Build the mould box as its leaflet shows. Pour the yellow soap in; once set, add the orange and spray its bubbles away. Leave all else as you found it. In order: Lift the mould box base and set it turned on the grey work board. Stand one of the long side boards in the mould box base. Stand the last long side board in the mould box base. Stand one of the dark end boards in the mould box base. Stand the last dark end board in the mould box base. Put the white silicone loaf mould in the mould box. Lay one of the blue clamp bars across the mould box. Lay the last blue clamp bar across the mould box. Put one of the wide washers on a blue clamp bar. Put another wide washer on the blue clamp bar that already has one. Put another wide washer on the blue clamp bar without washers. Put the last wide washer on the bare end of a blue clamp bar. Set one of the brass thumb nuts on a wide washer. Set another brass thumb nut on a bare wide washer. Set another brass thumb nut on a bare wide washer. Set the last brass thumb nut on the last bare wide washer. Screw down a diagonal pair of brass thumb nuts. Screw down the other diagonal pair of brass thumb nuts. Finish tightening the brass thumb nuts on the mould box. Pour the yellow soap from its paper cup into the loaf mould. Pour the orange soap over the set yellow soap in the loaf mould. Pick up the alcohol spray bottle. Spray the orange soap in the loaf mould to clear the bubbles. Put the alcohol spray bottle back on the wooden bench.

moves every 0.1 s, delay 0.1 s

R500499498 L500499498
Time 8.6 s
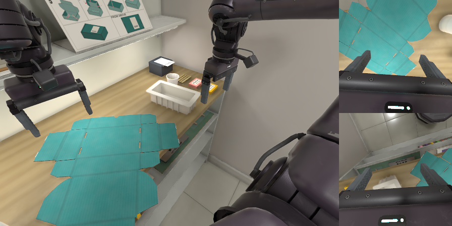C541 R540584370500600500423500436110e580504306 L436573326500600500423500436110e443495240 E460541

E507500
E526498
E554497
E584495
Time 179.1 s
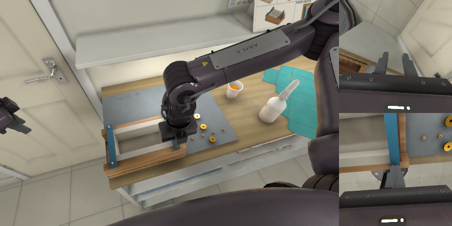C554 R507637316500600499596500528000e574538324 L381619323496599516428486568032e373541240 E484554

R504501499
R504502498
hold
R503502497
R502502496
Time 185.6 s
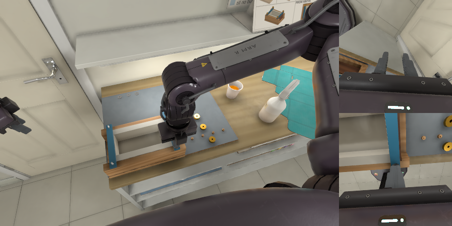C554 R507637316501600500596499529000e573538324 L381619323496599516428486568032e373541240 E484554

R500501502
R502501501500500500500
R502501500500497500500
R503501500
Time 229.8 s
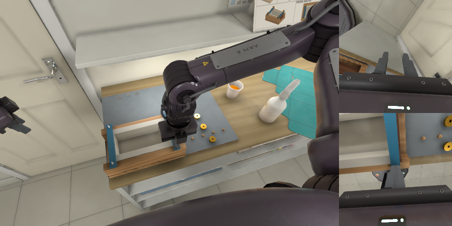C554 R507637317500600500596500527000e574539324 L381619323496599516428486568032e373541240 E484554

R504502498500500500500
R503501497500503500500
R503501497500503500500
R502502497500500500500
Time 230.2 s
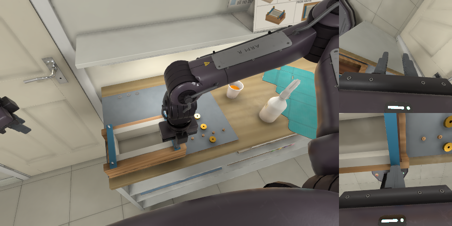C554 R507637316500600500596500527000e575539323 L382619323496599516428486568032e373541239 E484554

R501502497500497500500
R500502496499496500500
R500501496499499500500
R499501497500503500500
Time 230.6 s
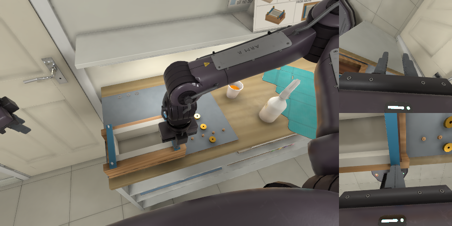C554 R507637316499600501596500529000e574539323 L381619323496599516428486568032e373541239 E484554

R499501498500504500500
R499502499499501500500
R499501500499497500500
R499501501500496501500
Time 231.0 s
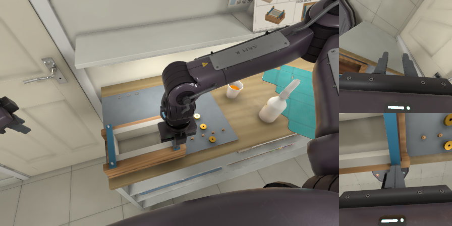C554 R506637316500600500596500526000e573539324 L381619323496599516428486568032e373541239 E484554

R499502502
R500501503500502500500
R501501504500504500500
R502502503
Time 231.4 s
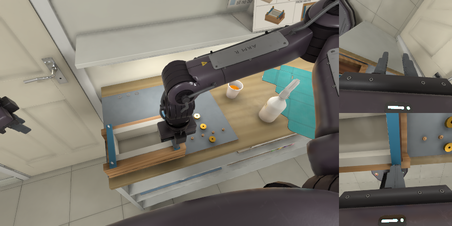C554 R506637317500600500596500528000e573539324 L381619323496599516428486568032e373541240 E484554

R503502502501499501500
R504501501501497501500
R505501501
R505501500501501500500
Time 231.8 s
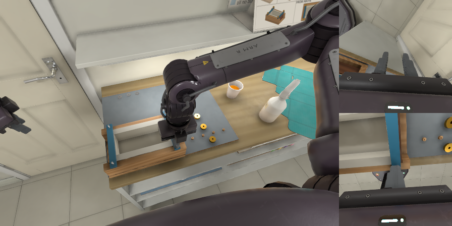C554 R506637317499600500596501529000e575539324 L381619323496599516428486568032e373541240 E484554

R505502499501503499500
R505502497
R504502496500499500500
R504501495499497500500
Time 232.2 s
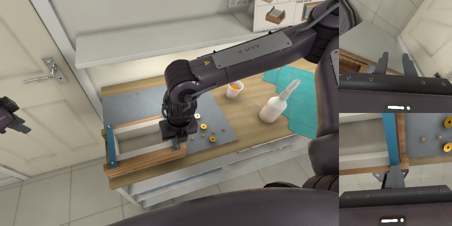C554 R507637317499600501596500526000e576539323 L382619323496599516428486568032e373541239 E484554

R504502494499497499500
R503502494500499499500
R502502494500502500500
R501502494499503500500
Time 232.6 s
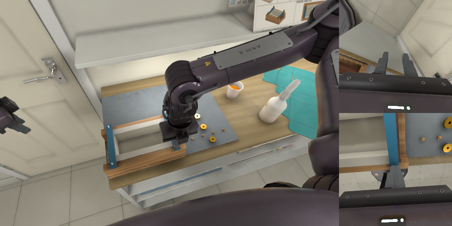C554 R507637316499600501596500529000e575539323 L381619323496599516428486568032e373541239 E484554

R501502494499501500500
R500502495499497500500
R499502496499496500500
R498501497
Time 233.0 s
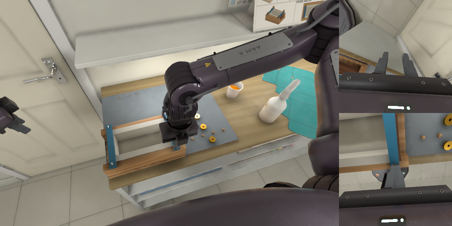C554 R507637315499600501596500528000e575540323 L381619323496599516428486568032e373541239 E484554

R498501497500502500500
R498502498500504500500
R498502500
R497501500499498501500
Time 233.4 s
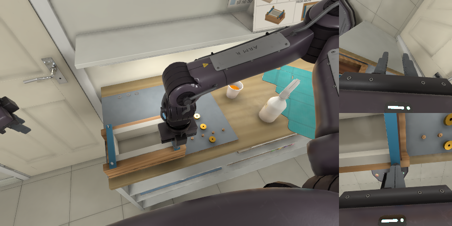C554 R506637315500600501596500526000e574540324 L381619323496599516428486568032e373541239 E484554

R497501501500496501500
R499501502
R499501503500501500500
R499501504500504500500
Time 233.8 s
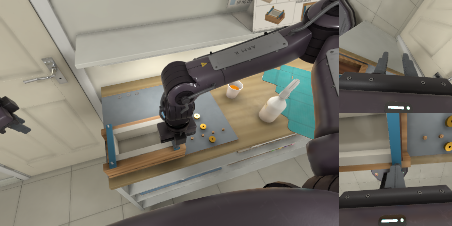C554 R506637316500600500596500529000e573540324 L381619323496599516428486568032e373541240 E484554

hold
R501501503501499501500
R502501504501496501500
hold
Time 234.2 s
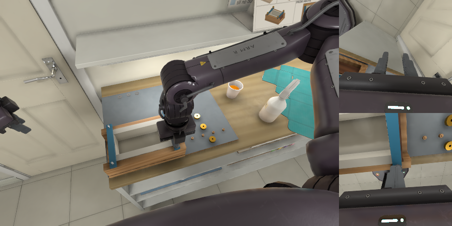C554 R506637317500600500596500527000e573540324 L381619323496599516428486568032e373541240 E484554

R503501502501501500500
R504501502501503500500
R504502502501503500500
R504502501501501500500
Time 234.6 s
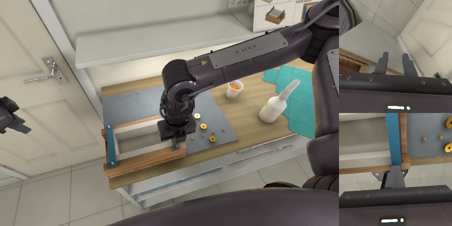C554 R506637317500600500596500527000e574540324 L381619323496599516428486568032e373541240 E484554

hold
hold
R503496499500499500500
R505492498500498500500
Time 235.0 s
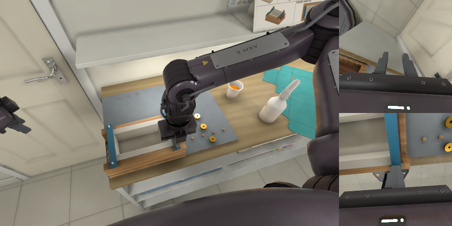C554 R506637317499600500596500527000e575540324 L382619323496599516428486568032e374541240 E484554

R506490495500497500500e502490497
R505490492e500488497
R503493493e500495499
Re499498500
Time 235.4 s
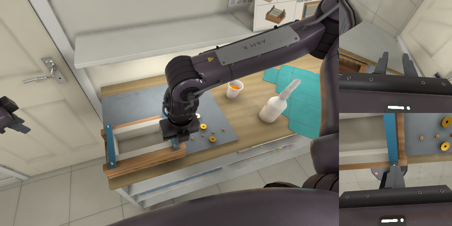C554 R508633315500600500596500529000e576536322 L381618323496599516428486568032e373540239 E484554

hold
hold
R501500500500499500500
hold
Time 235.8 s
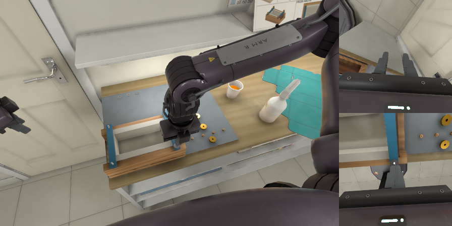C554 R508633315500600500596500529000e576536322 L381619323496599516428486568032e373541239 E484554

R498500503502500500530
R492501511505500501500
R483501522509500503500
R476499532512499504500
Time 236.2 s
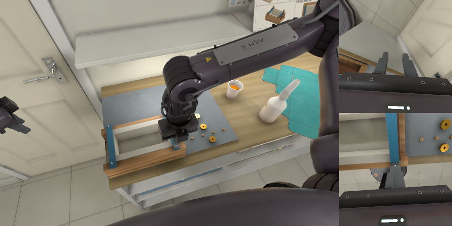C554 R506633318499600503595499530000e574536323 L381619323496599516428486568032e373541239 E484554

R471496539515499505500
R469494543517499506500
R470494545517499506500
R472497546516499505500e479501503
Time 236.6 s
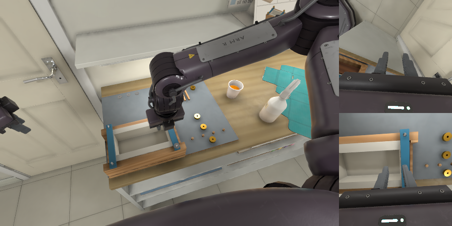C554 R494632334492597524595500531030e566535324 L381619323496599516428486568032e373541239 E484554

R475504547515499505500e480504503
R478510547514499505500
R482517546513500505500
R484522545512500504500
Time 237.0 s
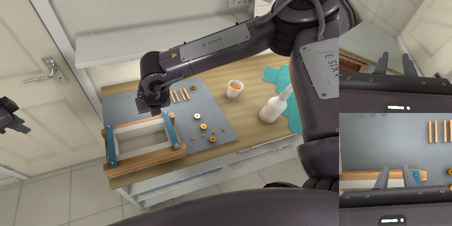C554 R482634355485588545595499533030e558538326 L382619323496599516428486568032e373541239 E484554

R484525543511499504500
R485526541509499504500e480522502
R484526540508499503500
R481524540508499503500
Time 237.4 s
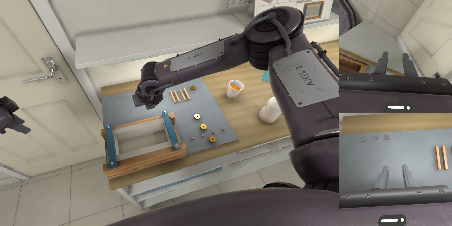C554 R474645375481579558594499533030e550547327 L382618323496599516428486568032e373540239 E484554

R478521538507499503500
R477516534506499503500e476532494
R480510526505499503500
R486505517504499502500
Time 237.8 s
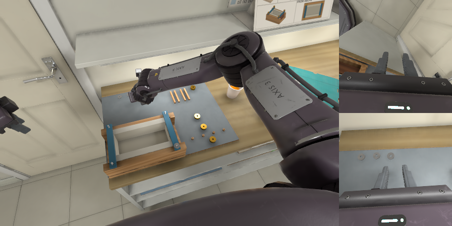C554 R464654392477572565594499534030e539559325 L382618322496599516428486568032e374540239 E484554

R491501509
R497500503
hold
hold
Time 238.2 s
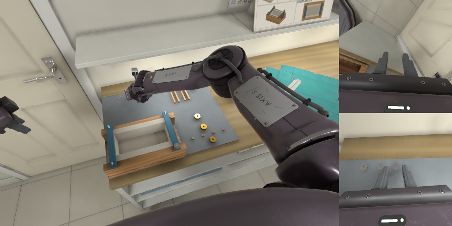C554 R459656397476570568594499535030e534563324 L382618322496599516428486568032e374540239 E484554

hold
hold
R500504503
R499508507
R498508509
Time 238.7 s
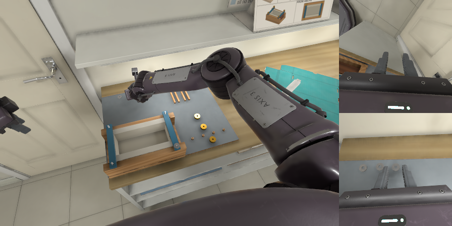C554 R459657398476570568594499535030e533564323 L382618322496599516428486568032e373540239 E484554

R498506509
R499506506
R500504504
R501503502
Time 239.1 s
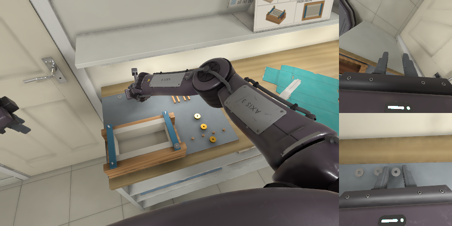C554 R458661402476570567594499535030e529569321 L382619322496599516428486568032e374540239 E484554

R502502500
hold
R501501498
hold
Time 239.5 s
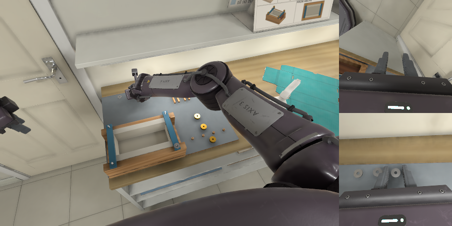C554 R457661403475569568594499535030e528570320 L382618323496599516428486568032e373540239 E484554

R502501498500500500497
hold
hold
hold
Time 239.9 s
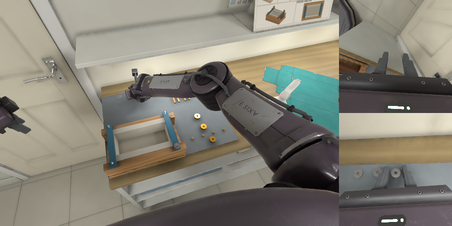C554 R457661403475569568594500534030e528571320 L382619323496599516428486568032e374540239 E484554

hold
R502501498500500500497
hold
R502501498499500500497
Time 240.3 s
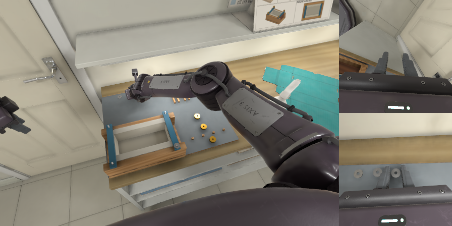C554 R457661403475569568594500534024e528571320 L382619323496599516428486568032e374540239 E484554

hold
R502501498500500499497
hold
hold
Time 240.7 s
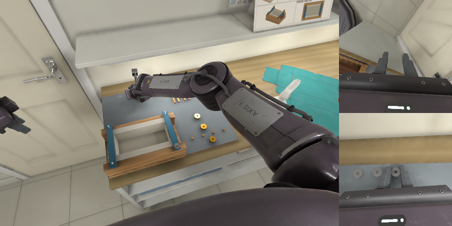C554 R457661403476569568594499534020e528571320 L382618323496599516428486568032e373540239 E484554

R501498498
R502493498
R502487499
R502484499
R502486498
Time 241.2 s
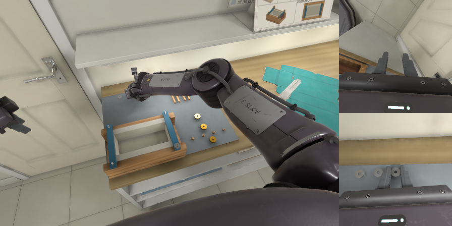C554 R457659403476569568594499534020e529568321 L382619322496599516428486568032e374540239 E484554

R502488499
R501491499
hold
hold
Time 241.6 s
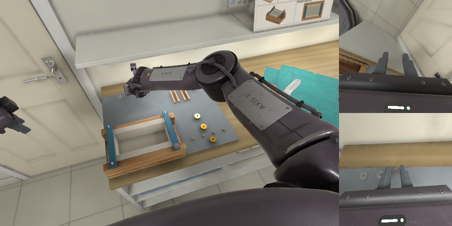C554 R457654403476569568594499534020e531565322 L382618322496599516428486568032e373540239 E484554

hold
R502498499
hold
R505498500503501502500
R508498499506501504500
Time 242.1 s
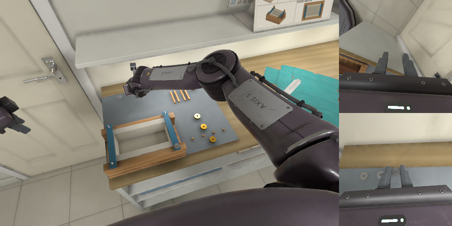C554 R457654403475569568594499534020e531565322 L382618322496599516428486568032e374540239 E484554

R517499493506501503500
R525498486505501502500e529499507
R530490478503501502500
R532481471501501501500
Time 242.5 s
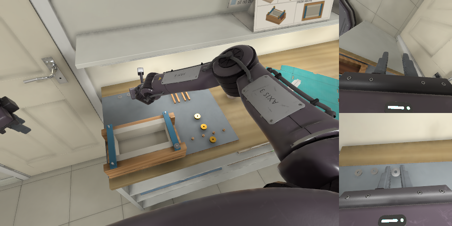C554 R466653399474562574595501533020e541564325 L382619322496599516428486568032e374541239 E484554

R531473467500501500500
R529471464499501499500
R528470463498501499500
R527471463497501499500
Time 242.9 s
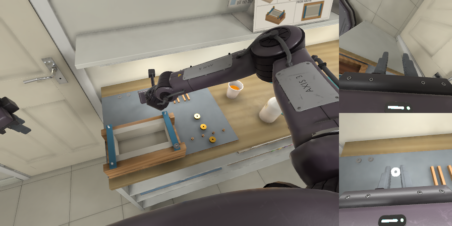C554 R478642384475562574595501531020e559554327 L381619322496599516428486568032e373541239 E484554

R527474461497501499500e529485495
R527478459497501498500e524488494
R525485458496501498500e519493495
R522492461496502498500
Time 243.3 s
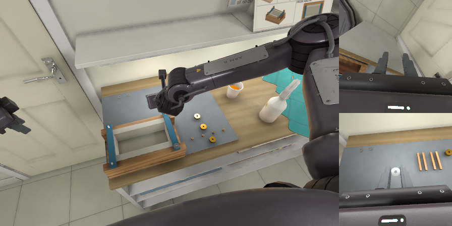C554 R489631367477566572595501530020e573547325 L381619323496599516428486568032e373540239 E484554

R516497470497502498500
R510502480
R505502490499500499500
hold
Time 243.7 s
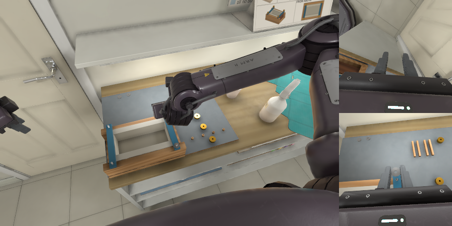C554 R495630355479569570596500529020e577547324 L381618323496599516428486568032e373540239 E484554

hold
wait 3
R502500498
R502502497
R502503496
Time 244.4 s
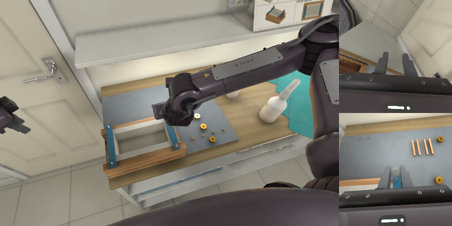C554 R495630355479569569596500529020e577547323 L381618323496599516428486568032e373540239 E484554

R502503495
R503503495499500500500
R503504496
R502504496
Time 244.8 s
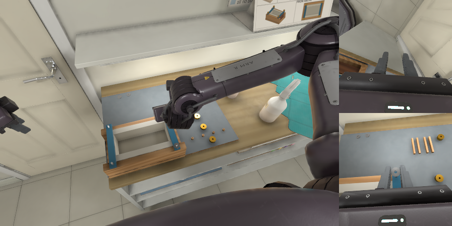C554 R496632354480569569596500529020e577548323 L381618323496599516428486568032e373540239 E484554

R501504497
R501504498
R501504499
R501504499
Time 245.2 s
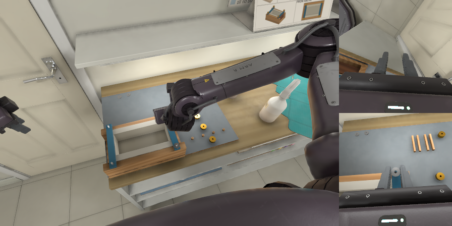C554 R496634353480570569596500529020e577549324 L381618323496599516428486568032e373540239 E484554

R501505499
R502505499
R502504499
R501503499
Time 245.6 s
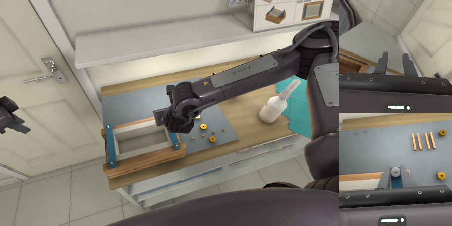C554 R496636353480570569596500529020e577550324 L381618323496599516428486568032e373540239 E484554

hold
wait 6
R501499499500500500510
hold
hold
